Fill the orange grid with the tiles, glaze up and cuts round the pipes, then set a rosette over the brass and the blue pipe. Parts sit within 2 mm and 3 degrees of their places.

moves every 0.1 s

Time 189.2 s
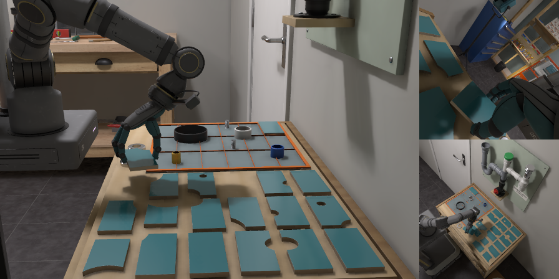C519 R468585474497600499407497462051t513507604i517570605m503571605e420508485

R545494562500446503500
R546498564499445503500
R545499564498445502500
R545499565498445502500
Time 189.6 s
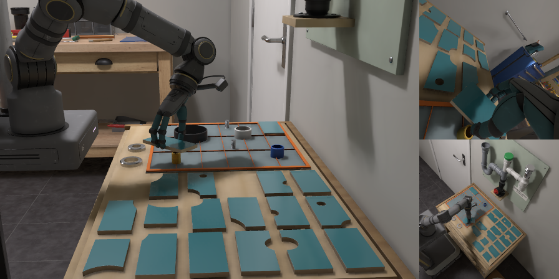C519 R483585495495600495448493415051t513507604i517570605m503571605e429507493

R545499564498445502500e523503523
R545499564498445501500e521505521
R545500564498445501500
R545500564498445500500
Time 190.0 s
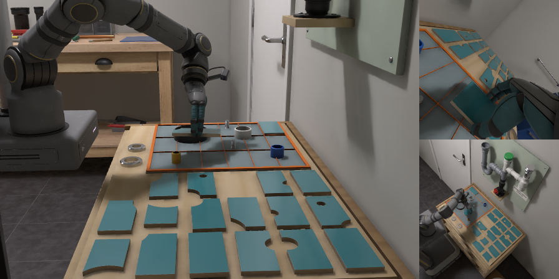C519 R497585516498600490508491401051t513507604i517570605m503571605e436508501

R545500563497445500500
R544500563497445499500
R544500563498445499500e511506511
R544500562498444498500e511509507
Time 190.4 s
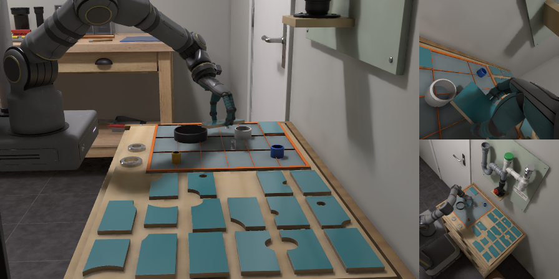C519 R512585537505599488565487425051t513507604i517570605m503571605e441510507

R545500562499444498500e511512504
R542501558499445497500e510513501
R538504552499447497500e509515497
R531505541499453497500e508516494
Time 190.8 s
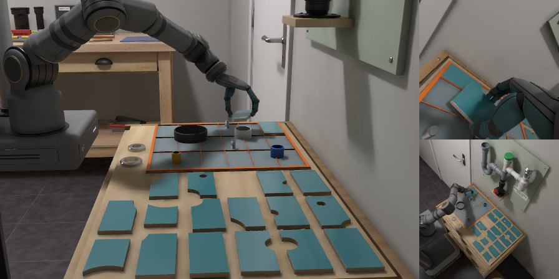C519 R525585557514599492596485477051t513507604i517570605m503571605e445514509

R524506530500462497500
R516504519501474498500
R509502508501486499500
hold
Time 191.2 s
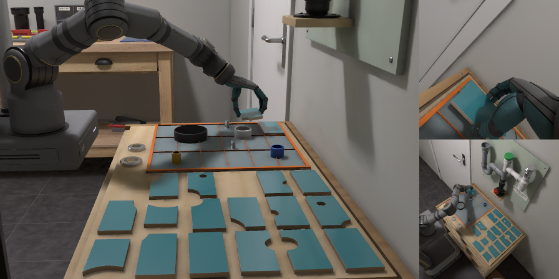C519 R530587564518598496598483506051t513507604i517570605m503571605e446518507

hold
hold
R501500499
hold
hold
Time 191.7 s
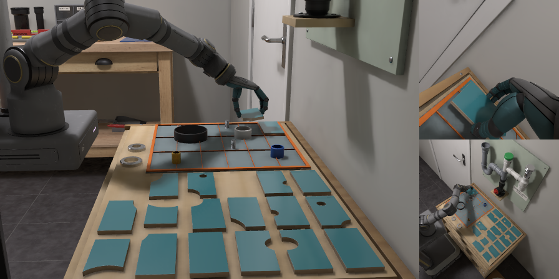C519 R531587564518598496598483507051t513507604i517570605m503571605e446518507

R499503498500500499500
R499506497
R499513497
R500517498
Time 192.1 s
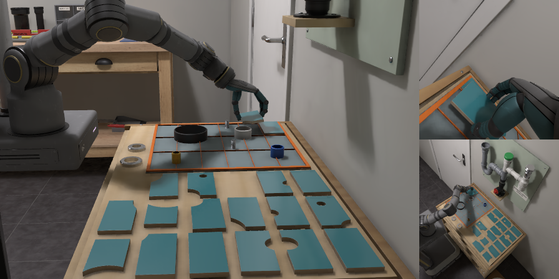C519 R531590563518598496598482507051t513507604i517570605m503571605e447519507

R500518499
R501515498
R501511498
R500508498
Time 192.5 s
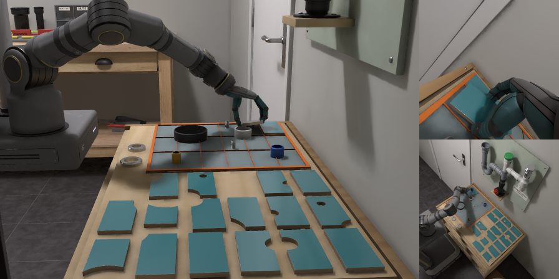C519 R531594563519598496598482507051t513507604i517570605m503571605e448521507

R500508500
R500507501
R500507501503500501500
R500506499505500502500
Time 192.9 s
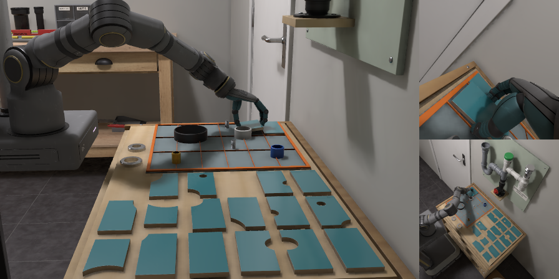C519 R531596563518598498598482506051t513507604i517571605m503571605e448522507

R498502498505500502500
R497502498502500503500t500513499i500491499m500494499
Rt500504500i500497500m500498500
Rt500499500i500501500m500501500
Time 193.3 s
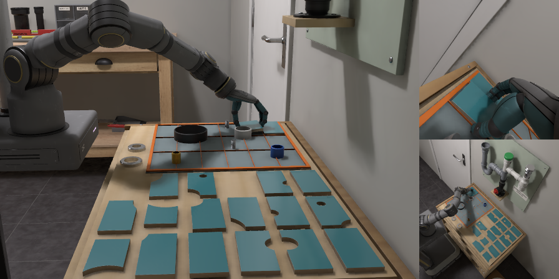C519 R530596563515599501599485506052t513507604i518572605m503573606e448522506

Rt500498500
Rt500497500i500501500m500501500
Rt500496500i500501500m500501500
Rt500495500i499502500m500503500
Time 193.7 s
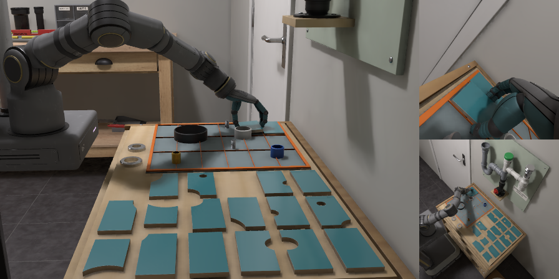C519 R530596563515599500599485506056t513506604i518574605m503575606e448522506

Rt499494500i499502500
Rt499494500m500501500
Rt499494500
hold
Rt500496499
hold
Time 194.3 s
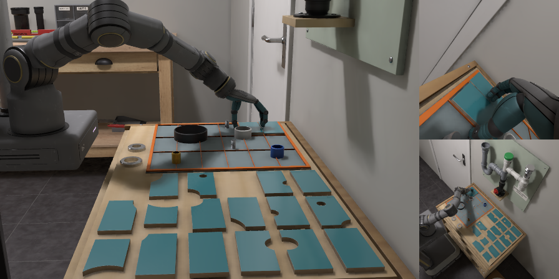C519 R530596563515599500599485506062t512501604i517576605m503576606e448522506

hold
hold
R500488500t500498500e497497497
R501477498
R508476488t500501500i501500500
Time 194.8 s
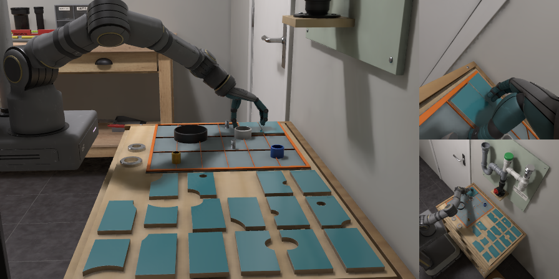C519 R530593563515599500599485506064t512499604i517576605m503576606e447521505

R517485476t500503500
R526494464501500501500
R530498459
R527499463
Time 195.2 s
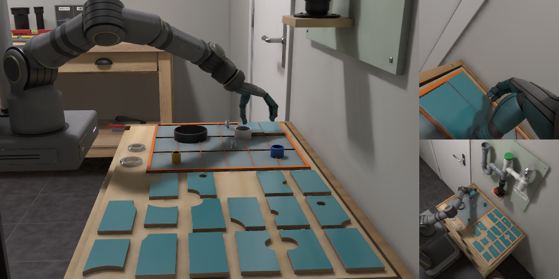C519 R537590554514599501599486506061t513502604i518576605m503576606e446521503

R521501471
R512509483e504513495
R506517492
R502518497
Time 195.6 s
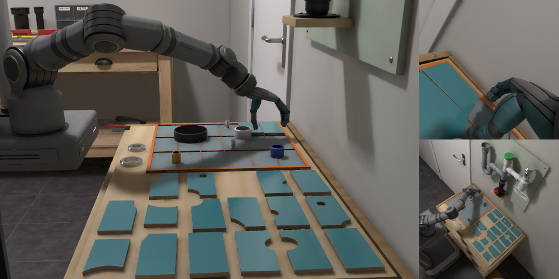C519 R542592546514599501599486506061t513502604i518576605m503576606e447525501

R501512500
R500505502
R500501504
R500500505
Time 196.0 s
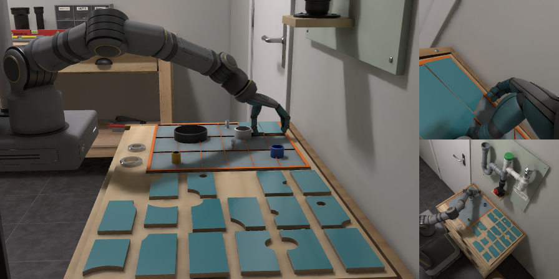C519 R542595547514599501599486506061t513502604i518576605m503576606e448527501

R500500506
hold
Rt500501501
hold
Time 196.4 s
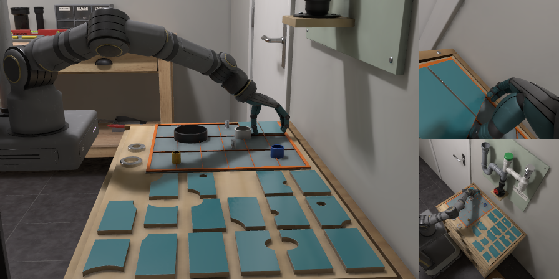C519 R542595548514599501599486506061t512502604i518576605m503576606e448527502

hold
R500500500t501501500
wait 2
Rt501500500
R500493500
R500481500
R499471493500500501500
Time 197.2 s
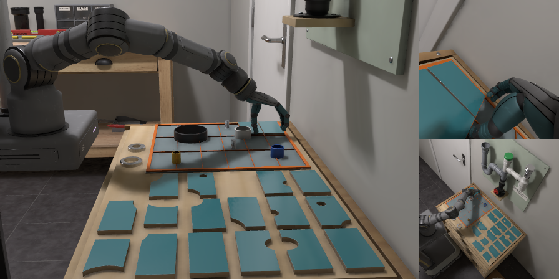C519 R542593548514599501599486506061t513503605i518576605m503576606e448526502

R496467482
R494472465500500503500
R491480450500500503500e479493472
R489489439500500504500
